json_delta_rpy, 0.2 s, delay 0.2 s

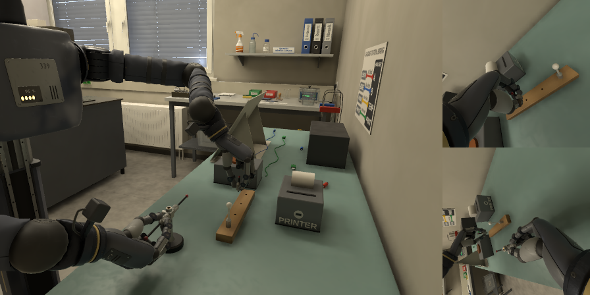R 532 -46 929, -15 99 0, 70 11 -71, 5, tips 15 35 124, 24 54 125, 6 57 124, -10 40 62, -21 39 56. L 601 199 932, 3 4 -100, -100 -9 -3, 4, tips 15 -38 124, 23 -58 126, 6 -55 125, -10 -40 60, -21 -40 55. Camera 853 -439 1244, -41 86 -29, 90 44 2

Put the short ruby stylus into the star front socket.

{"right": {"grip": 0.00, "thumb": {"thumb_x": 0.0, "thumb_y": 1.1, "thumb_z": -0.6}, "index": {"index_x": -0.2, "index_y": -1.1, "index_z": -0.3}, "middle": {"middle_x": -1.0, "middle_y": -1.3, "middle_z": -1.1}, "ring": {"ring_x": 0.1, "ring_y": 0.4, "ring_z": -1.5}, "little": {"little_x": -0.4, "little_y": 0.1, "little_z": -1.3}}, "left": {"position": {"x": -27.5, "y": -25.1, "z": 9.3}, "rotation": {"roll": 9.7, "pitch": -3.5, "yaw": -8.7}, "grip": 0.00, "thumb": {"thumb_x": 0.2, "thumb_y": -3.2, "thumb_z": -1.9}, "index": {"index_x": -0.3, "index_y": 1.0, "index_z": -0.2}, "middle": {"middle_x": 0.2, "middle_y": 0.6, "middle_z": -1.2}, "little": {"little_x": -0.3, "little_y": -0.9, "little_z": -1.0}}}
